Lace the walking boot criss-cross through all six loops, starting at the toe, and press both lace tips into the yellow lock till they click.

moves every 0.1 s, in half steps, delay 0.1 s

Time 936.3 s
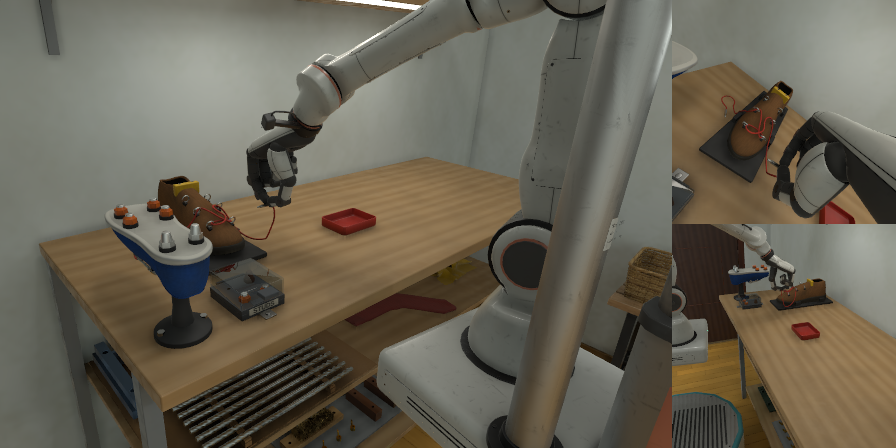C522 R469582479500600500430500571000t525556655i527574657m510563593r486560583l469558575e576480403

R467428503499494499500
R467430503499494499500
R466430504500494500500
R464428503500494500500
R466436501500494500500
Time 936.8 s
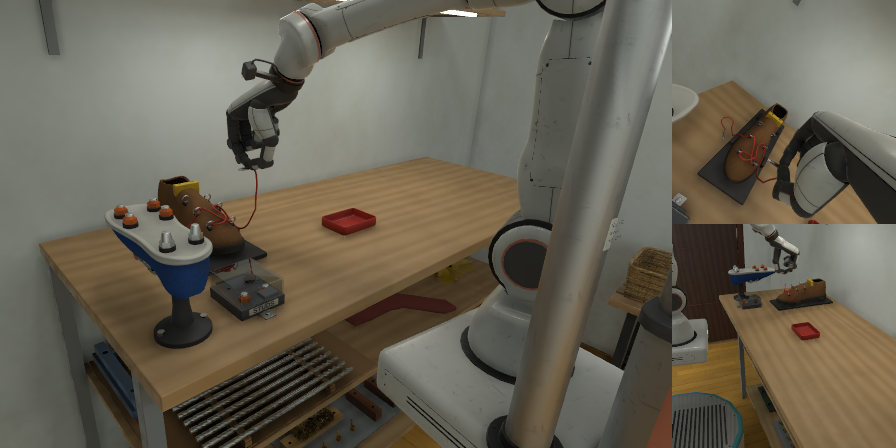C522 R459562480501600500426500567000t525556655i527574657m510563592r486560582l469558574e573480405

R463446501499494501500
R457456501499494501500
R455470501500494500500
R453478499501494501500
R455482498500494503500
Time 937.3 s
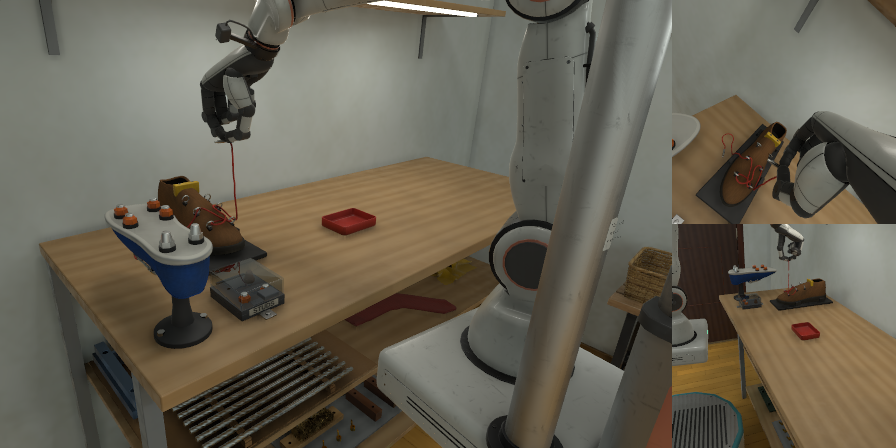C522 R447552480501600500422501563000t525556655i527574657m510563592r486560582l469558574e564481410

R455484498500494503500
R460486498499494501500
R470488500
R482490501501498501500
R493494498501498501500
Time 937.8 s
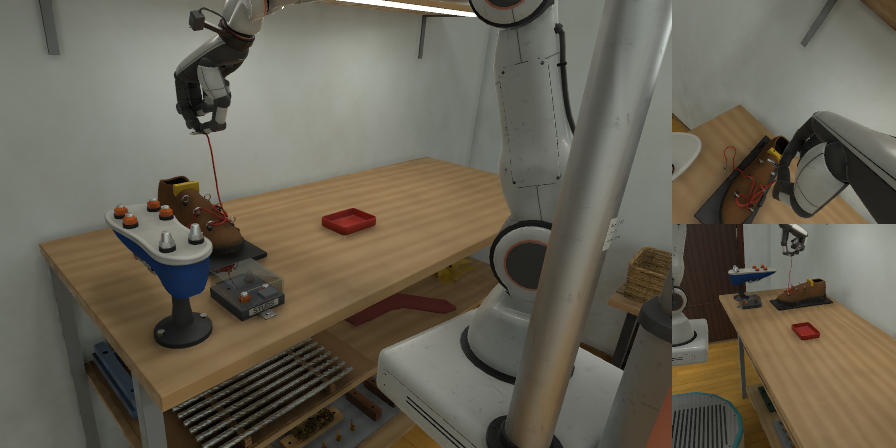C522 R437549480501600500420501560000t525556655i527574657m510563592r486560582l469558574e557483413

hold
hold
R504498502
hold
hold
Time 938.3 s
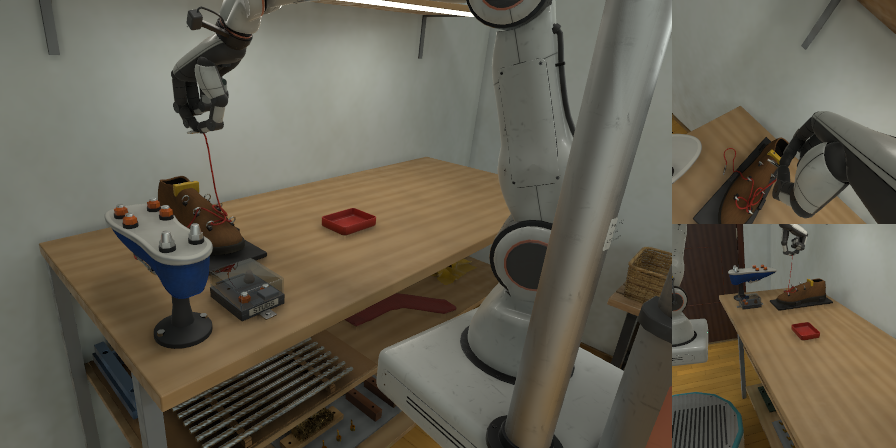C522 R436549480501600500419501559000t525556655i527574657m510563592r486560582l469558574e557483413

hold
R504496499
hold
hold
R503498500
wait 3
R498500507500498500500
R492504518501496501500
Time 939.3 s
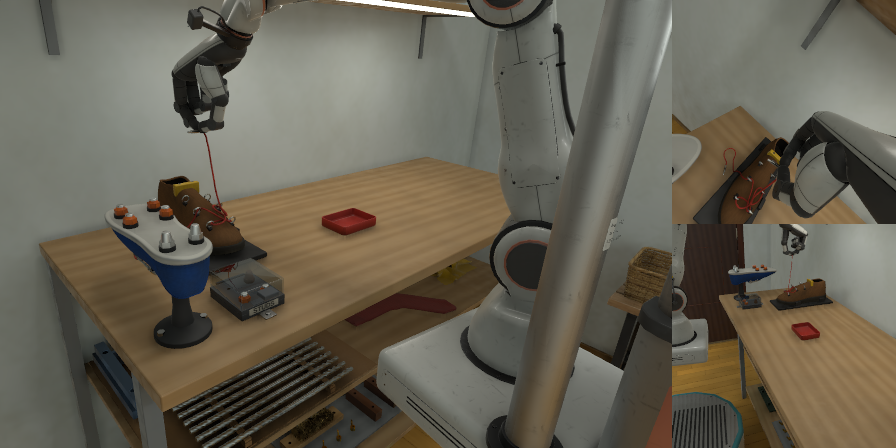C522 R436549480501600500419501559000t525556655i527574657m510563592r486560582l469558574e556483414

R484510533499492501500
R480516540499490501500
R477520546500492500500
R472522544500492500500
R473526541500486500500
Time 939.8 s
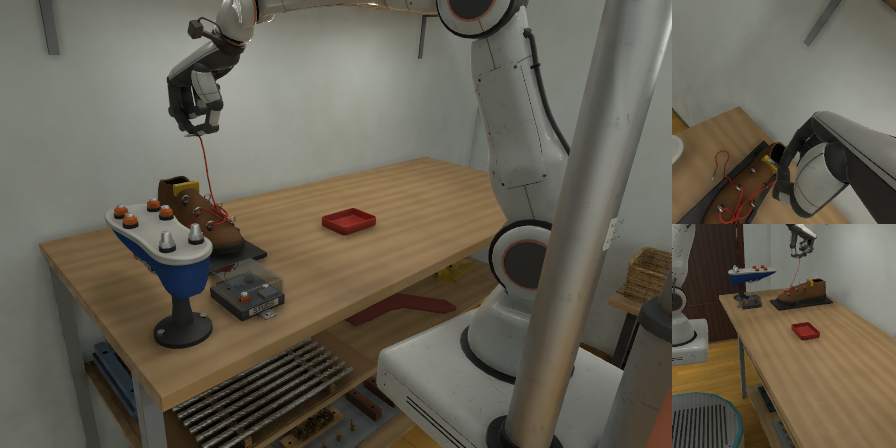C522 R430554491502600500415502552000t525556655i527574657m510563592r486560582l469558574e547488421

R476528536501480501500
R477530531503472503500
R480530526504464504500
R482534516508456503500
R483536508513454502500
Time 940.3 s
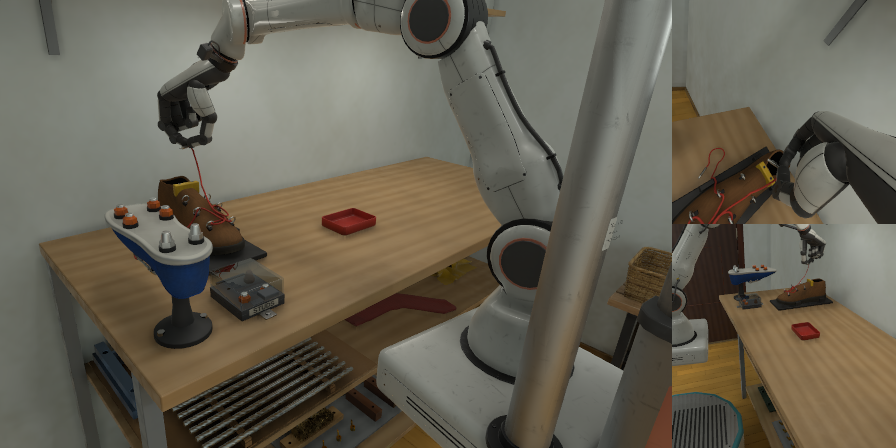C522 R423563499502600503403501524000t525556655i527574657m510563592r486560582l469558574e539495431

R484536501515452502500
R487536498518452502500
R490530495518452502500
R492526491517452504500
R495520491515452505500
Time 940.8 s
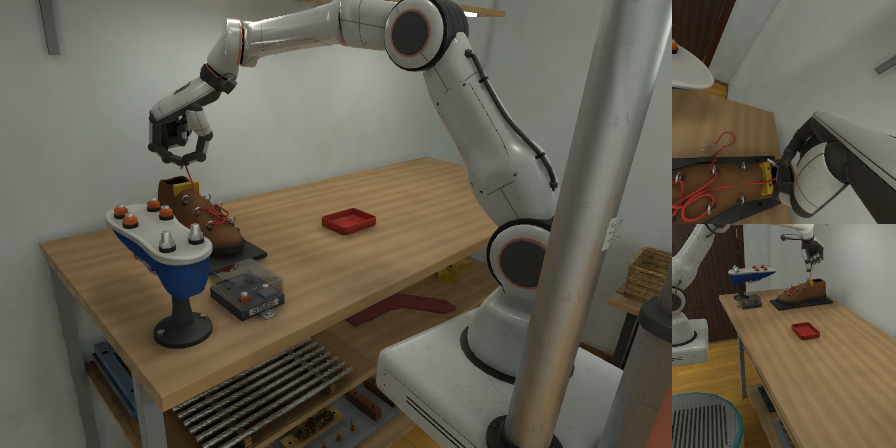C522 R418572499495598520402500478000t525556655i527574657m510563592r486560582l469558574e534499435

R498516489514452506500
R498512489512452508500
R499510490511456506500
R500508492508468506500
R502504493506478503500
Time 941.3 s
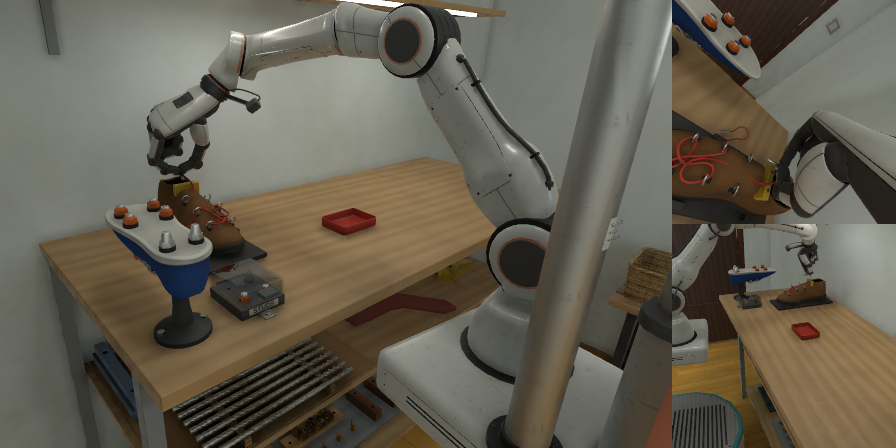C522 R416576497480594527419500441000t525556655i527574657m510563592r486560582l469558574e533501438

hold
hold
hold
R503500497504498502500
R505504493510498502500
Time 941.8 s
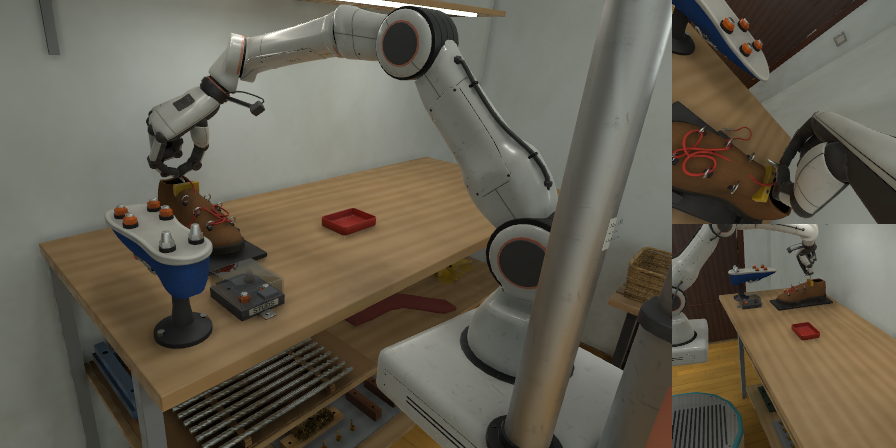C522 R416577497478593528423501437000t525556655i527574657m510563592r486560582l469558574e533501438

R506506486517496504500
R505508482524494505500
R505510482525496504500
R505514487521496502500
R503516492515496502500
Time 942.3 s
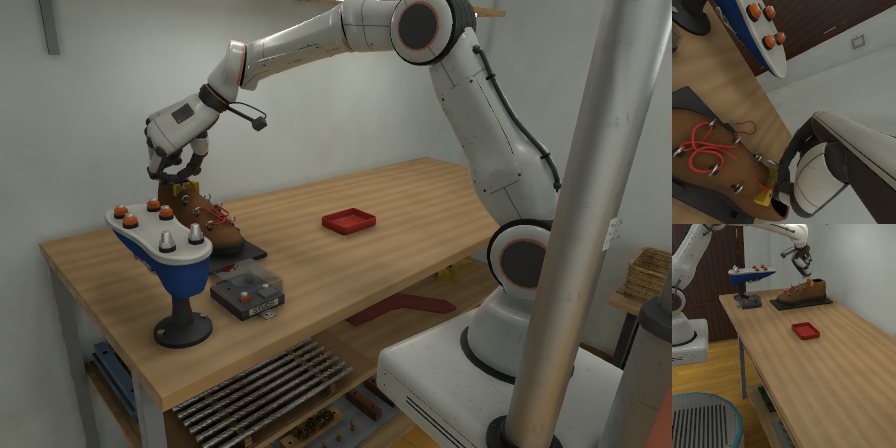C522 R416579494474586544425511435000t525556655i527574657m510563592r486560582l469558574e537495431

R503516497508498500500
R501512499
R501510499500500497500
R503506500
R503502500
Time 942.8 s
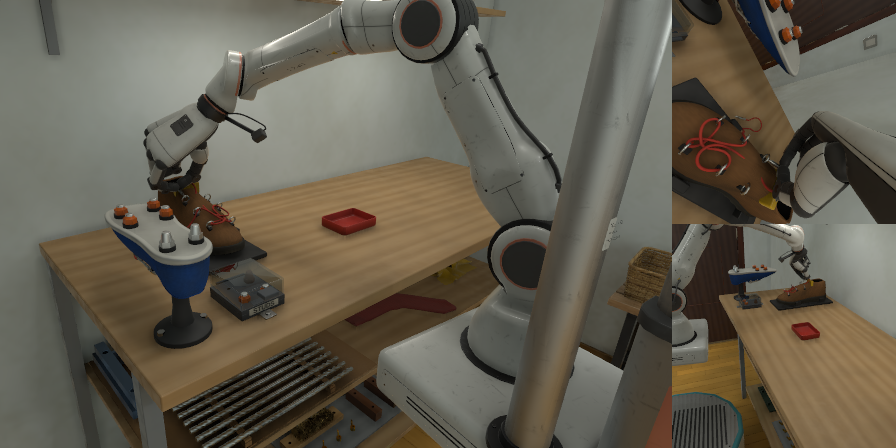C522 R416583494475584548426514435000t525556655i527574657m510563592r486560582l469558574e537495430

hold
hold
hold
R501498499499502499500
R501498499497502497500
R502500496496502496500
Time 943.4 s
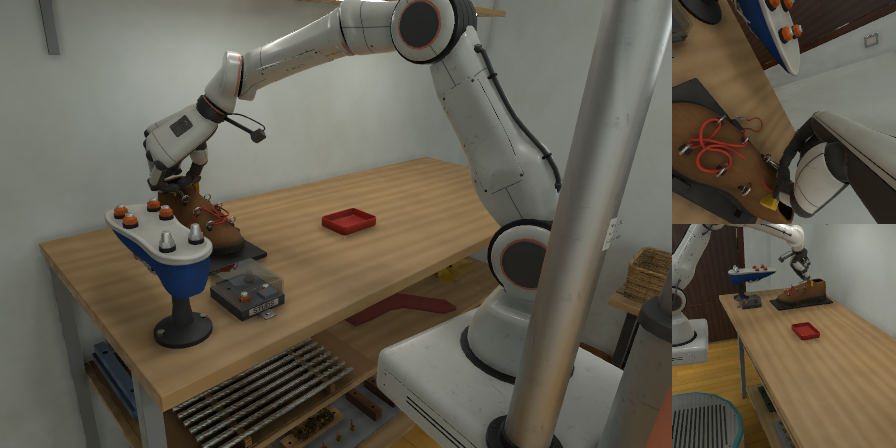C522 R416584493476585547425515435000t525556655i527574657m510563592r486560582l469558574e536496430

R503500497495504494500
R504500496493502495500
R506502497493500495500
R504502499495500494500
hold
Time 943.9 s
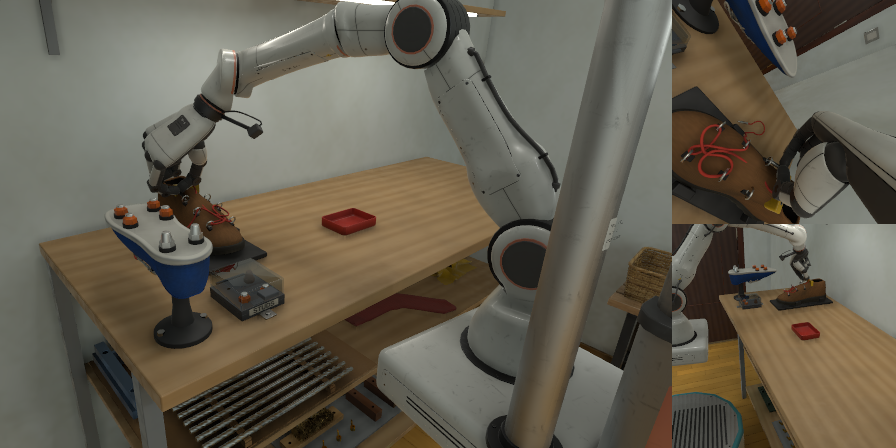C522 R417585493481589542425515436000t525556655i527574657m510563592r486560582l469558574e534498432

R501498499499500499500
hold
hold
R504498499
hold
R507498499
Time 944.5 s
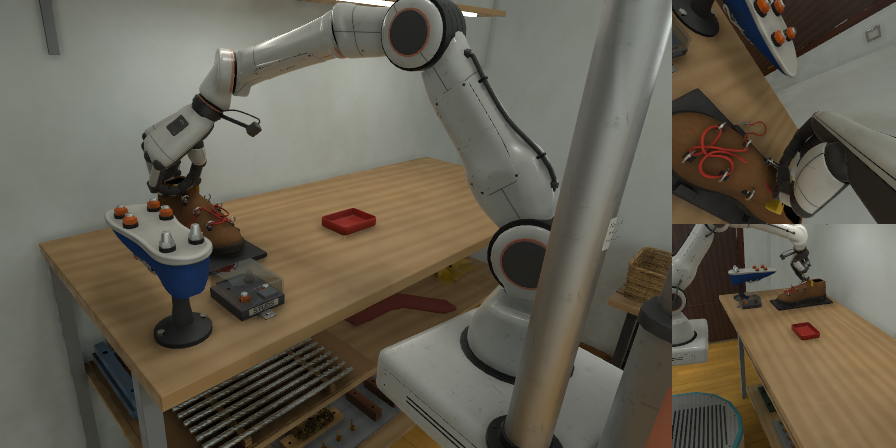C522 R417585492482589542425515435000t525556655i527574657m510563592r486560582l469558574e534498432

R507498499499502499500
R506498497
R506500495497500497500
R507502493496500496500
R507502496496500496500
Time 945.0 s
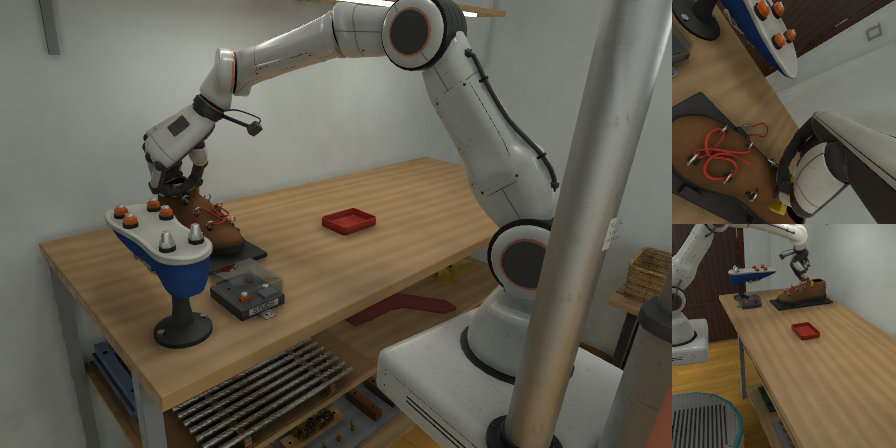C522 R419586491485590540425516436000t525556655i527574657m510563592r486560582l469558574e533498432

R507502496495500494500
R506502497495500494500
R504500496493500495500
R506500497493500495500
R506500497496500496500
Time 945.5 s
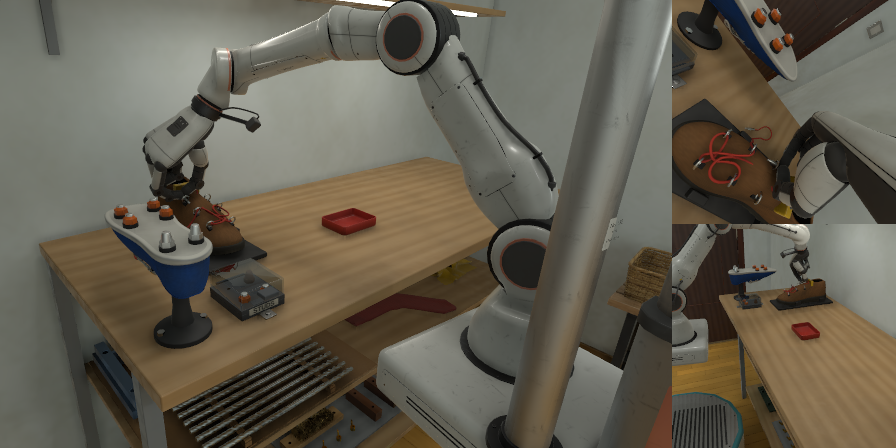C522 R420587490489593535426516435000t525556655i527574657m510563592r486560582l469558574e532500434

hold
R503498497499500499500
Rt500503498i500497499
Rm500500502r500499501l501499501
Rm499500503r500499502l501499502
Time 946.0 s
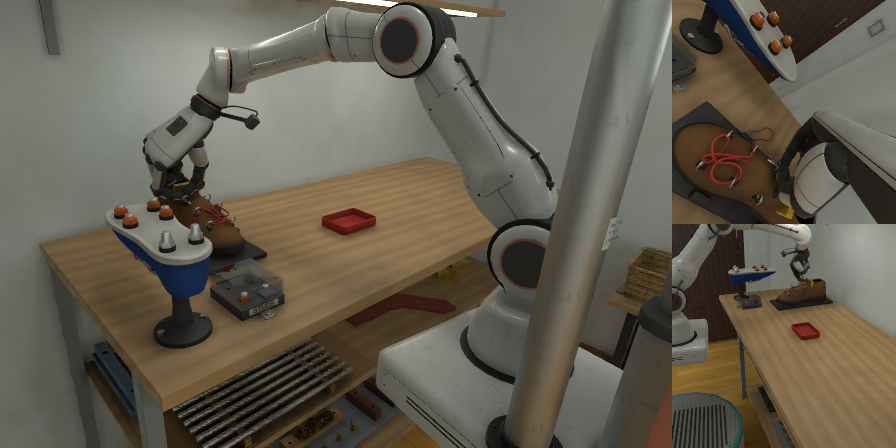C522 R420587490491594534426516435000t524556655i527573657m510563592r486560582l469558575e531501434

R503498500r500499502
R504500499504498504500t501504498i501497498
R507502499507496507500
Rt500501498i500500499m500500503r500500502l501500502
Rt500496499i499506500m500501505r500499503l500500504
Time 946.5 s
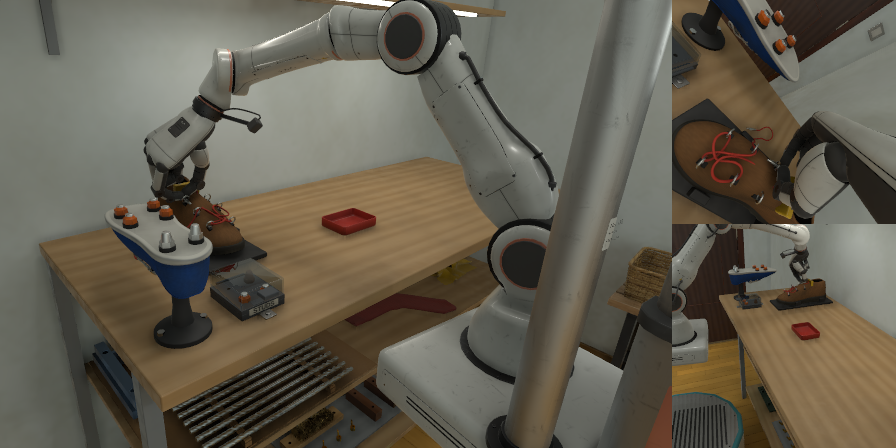C522 R420587490487592536427516434000t524556655i527574657m509563596r486559585l470557577e532499433

R504502499t500492500i498510500m500499509l500499505
Ri498510500r500500503l500500504
Rt500495500i499507500m500499505r500500503
Rt500499500i500502500r500500503l500500502
Rr500500503
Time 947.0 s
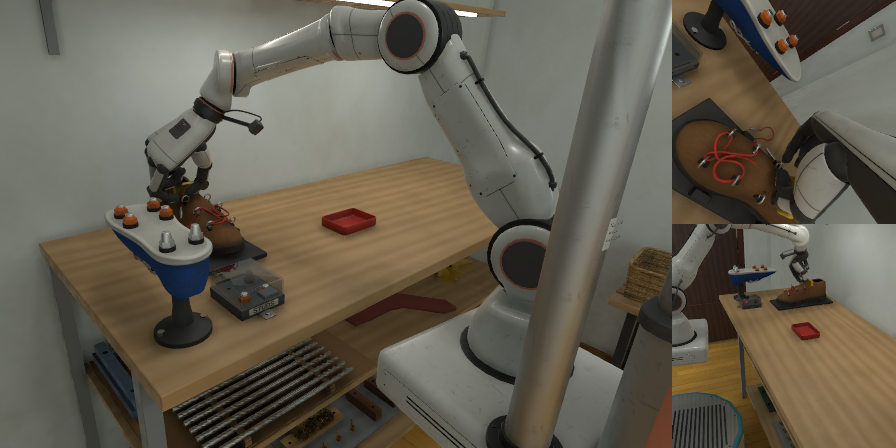C522 R420588490487592536427516434004t524548654i525586656m509562605r486558590l469557583e533499433

Ri500499500r500500503l501499501
Rl501499501
Rr500499502
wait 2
R503492497
R503486497
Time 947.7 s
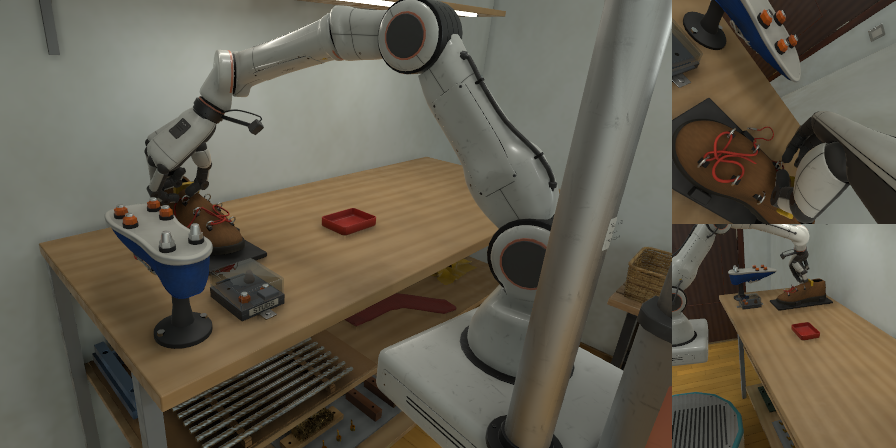C522 R420587490487592536427516434004t524548655i525585657m509562605r486557594l470556584e533499433

R503478494
R505474490499504501500
R506470489496512501500
R506468489490522501500
R506466489484532503500
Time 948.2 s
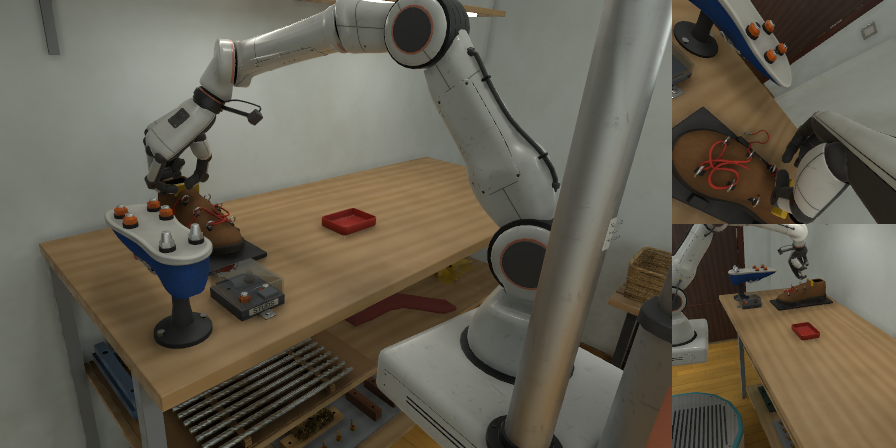C522 R421580488490594534421513440004t524548655i525585657m509562605r486557594l470556584e535497431

R508468490480540505500
R510470491480544505500
R509474492483544505500
R505478490486544505500
R503484492490546504500
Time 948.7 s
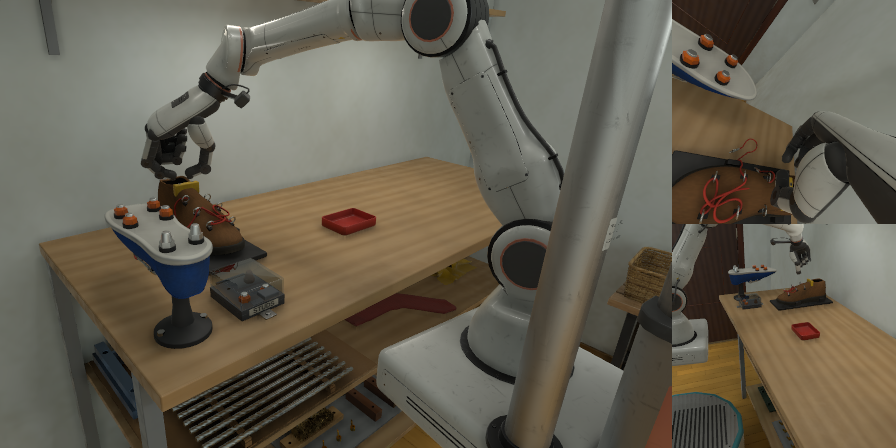C522 R423574484497598520403502476004t524548655i525585657m509562605r486557594l470556584e541492427

R502494493496548501500
R499498496499550501500
R497500494501548501500
R499500496503546500500
R499502496503546500500
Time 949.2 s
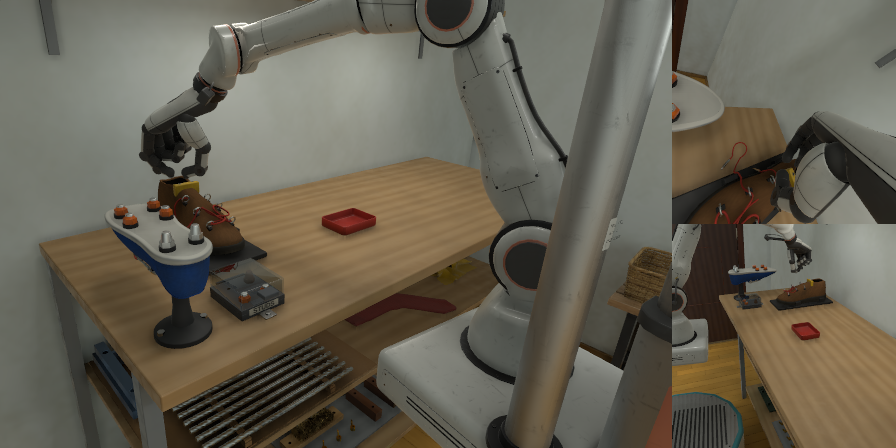C522 R422573483504599516403500522004t524548655i525585657m509562605r486557594l470556584e543489421

R497502497503546500500
R496500496504548499500
R496500498504548499500
R496500498501550499500
R499500499501550499500
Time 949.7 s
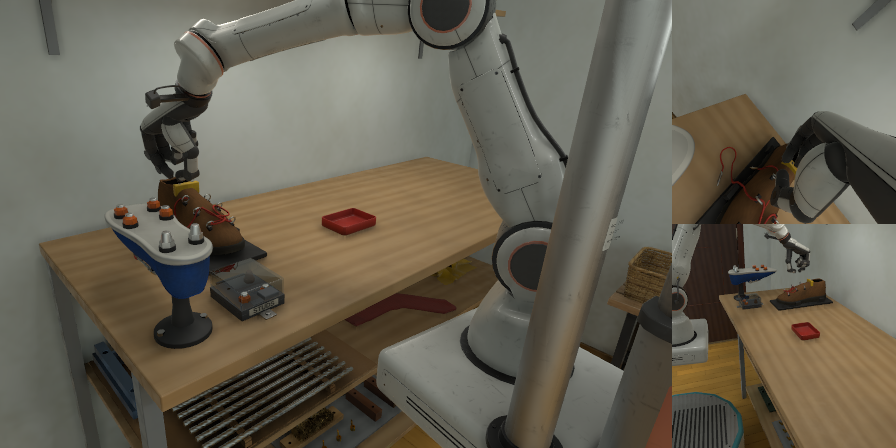C522 R421574482510599513423500563004t524548655i525585657m509562605r486557594l470556584e538491418

R497500497503548497500
R497502497503544497500
R499502499503534497500
R501500499501522499500
R501500499501512499500
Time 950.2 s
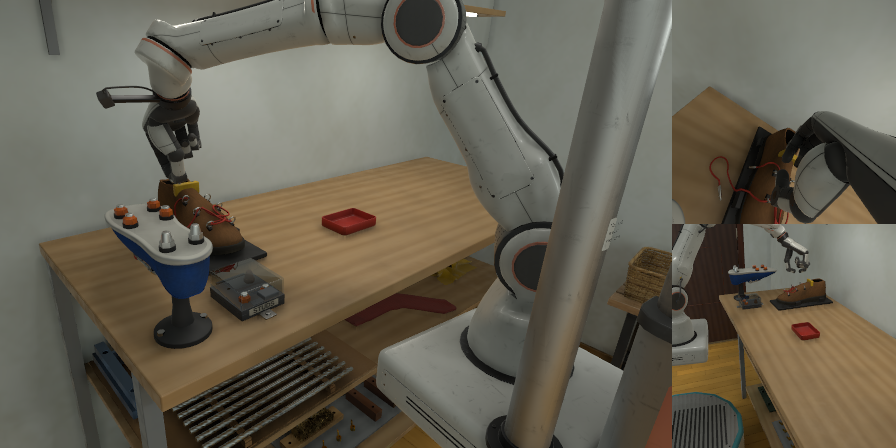C522 R420575481514599509450499587004t524548655i525585657m509562605r486557594l470556584e530495417

R503500500
hold
hold
R500500500500494494500
R497504500501488489500
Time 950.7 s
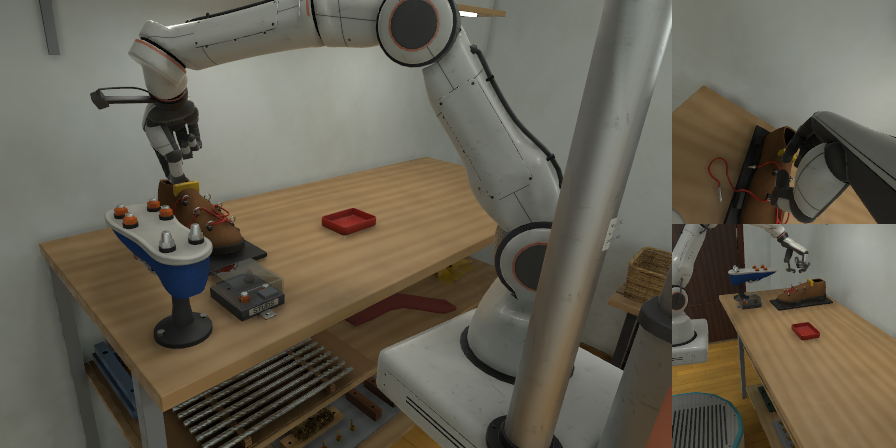C522 R420575481516598509451500587004t524548655i525585657m509562605r486557594l470556584e529496417

R494508500502480482500
R492512500503472476500
R487514501501468472500
R487516501502466469500
R489516499502464469500
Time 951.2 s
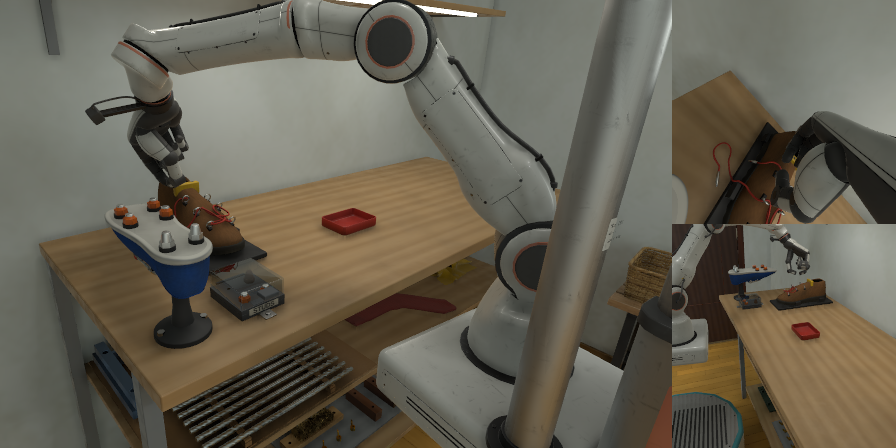C522 R418579482536592518431513571004t524548655i525585657m509562605r486557594l470556584e520504419

R490514498503464470500
R490516498503466470500
R490516498503466470500
R490518498503466470500
R492518500501468472500
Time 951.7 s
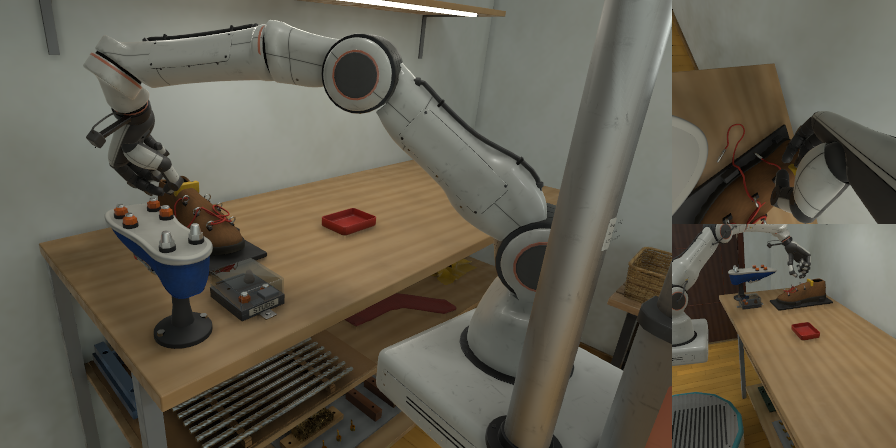C522 R415583483552578535418534546004t524548655i525585657m509562605r486557594l470556584e510514420

R494520500501476477500
R499522501501482486500
R503524503502490493500
R506524503
R507518502500500500500
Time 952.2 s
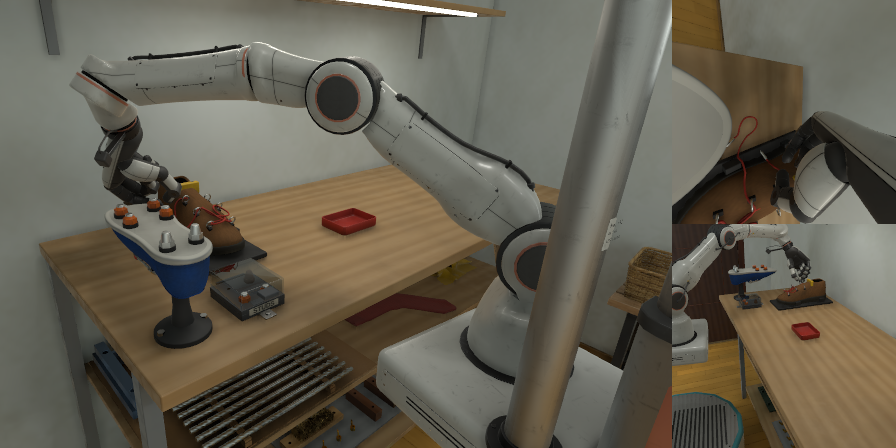C522 R415590484557570543418545535004t524548655i525585657m509562605r486557594l470556584e506520421

R504508502
R503502500
hold
hold
hold
R504500502
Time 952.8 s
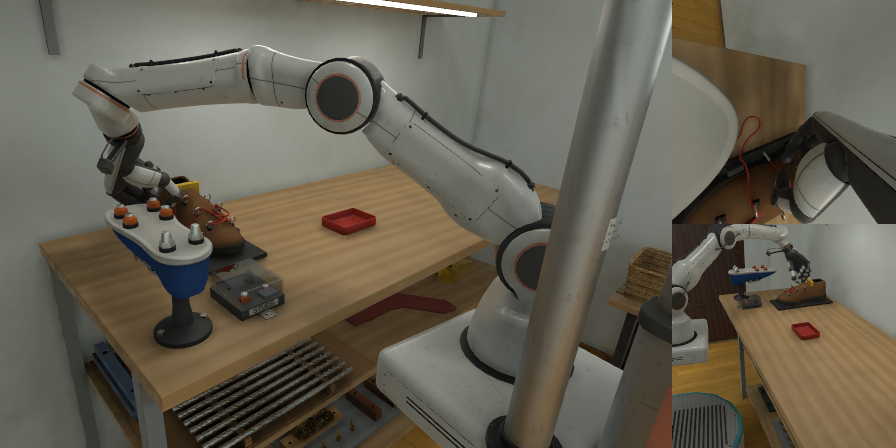C522 R415591484556570543418545535004t524548655i525585657m509562605r486557594l470556584e506519421

R504504504
R504508507
R504510510
R505512512501500501500
R506512513
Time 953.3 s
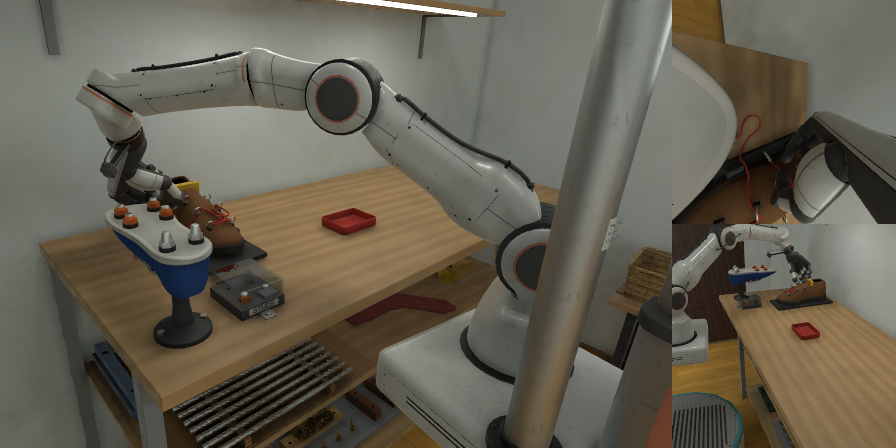C522 R415594486556570543418544535004t524548655i525585657m509562605r486557594l470556584e506520422

R508508512
R507506510
R507504507
R508502506
R507500505
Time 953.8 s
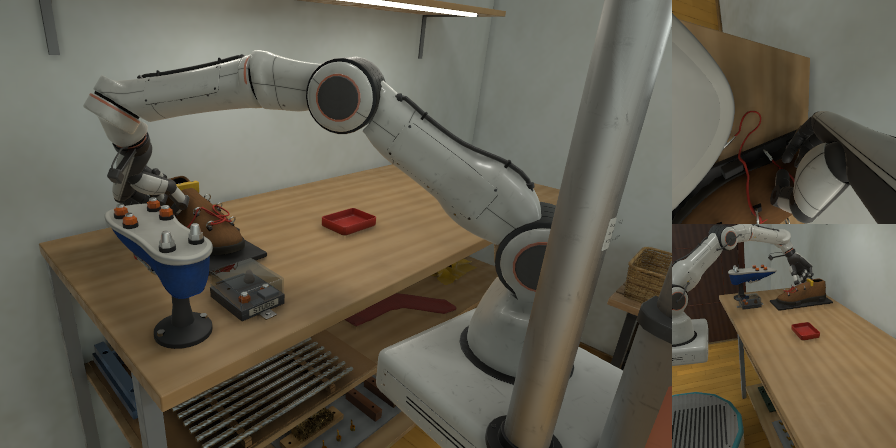C522 R417596489556570544417544535002t525550654i525585657m509562605r486557594l470556584e507519423

R506500503
R506500503
hold
Rt499498502
hold
Rt499500501i500497500
Rt499503501i500495500
hold
Rt499503501i501495500
Rt499503500i501495500
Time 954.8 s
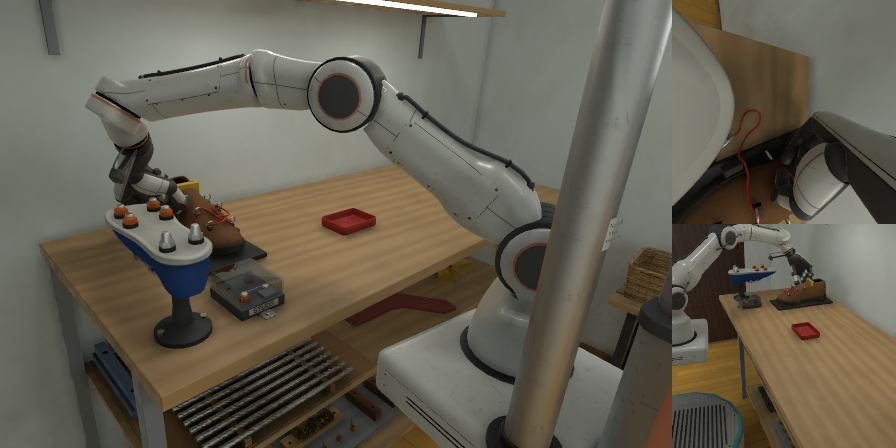C522 R417596489556570544417544535000t525553654i526581657m509561605r486557594l470556584e507519423

Rt499503500i501495500
Rt499503500i500495500
Rt499503501
Rt499503500
Rt499504500i501495498
Rt499504500
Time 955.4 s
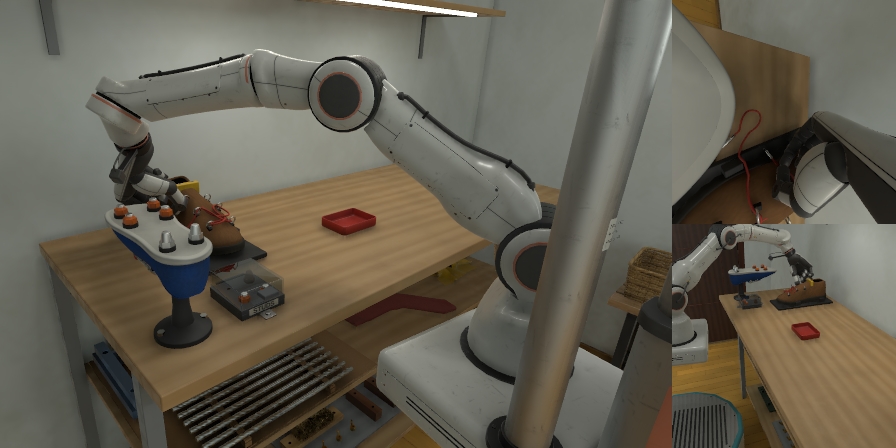C522 R417596489556570544417544535000t526556655i526575658m509561605r486557594l470556584e507519423

Rt499504500
Rt499500499i500498499
Rt499503498i500496497m500500498r500500498l500500499
Rt499504498i501494497m500499495r500500496l501500496
Rr500500496l501501496
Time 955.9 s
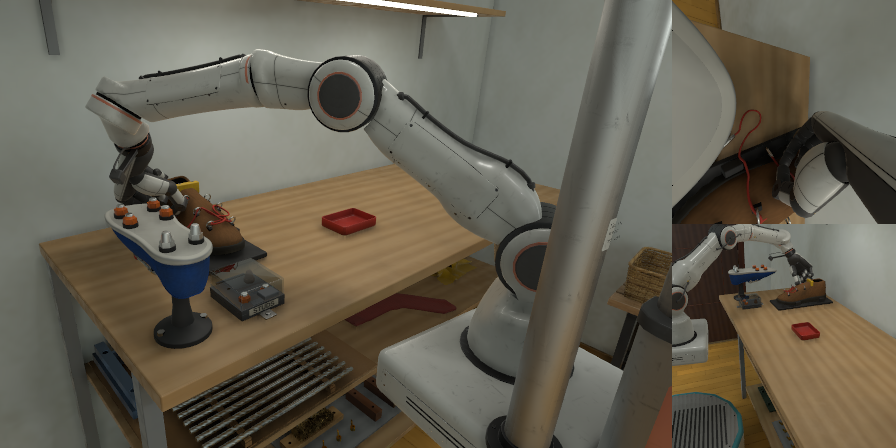C522 R417596489556570544417544535000t525557654i527574657m509561604r486557593l470556584e507519423

Rm500500495r500500496l501501496
Ri501495497m500500495r500500496l501501496
R504498502m500500496r500500496
R503494500m500500496r500501496l500501497
R500490497m500500496r499501496l500501497
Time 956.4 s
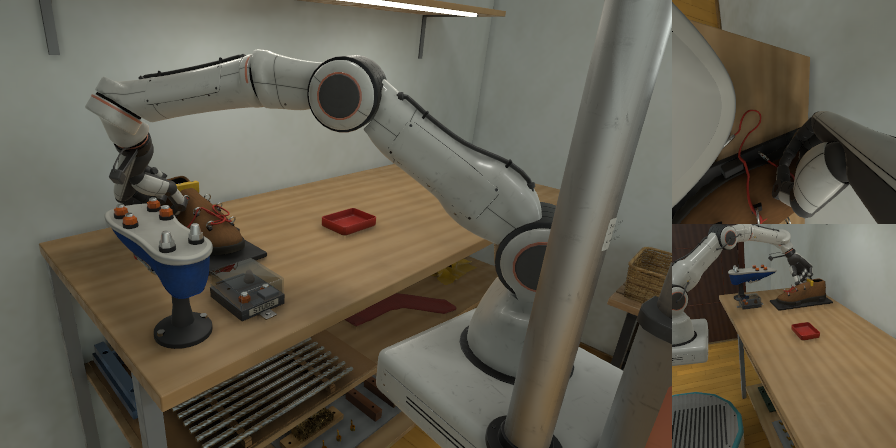C522 R417596489556570544417544535000t525557655i527573657m509561596r486557586l470557577e507519423

R497486494m500500496r499501496l500501497
R496482493m500501496r499501497l500501497
R496480493i501496497r500502498
R498480491t499503499i500497498m500502500r500502499l500501500
R499480493m500501503r500501502l501499502
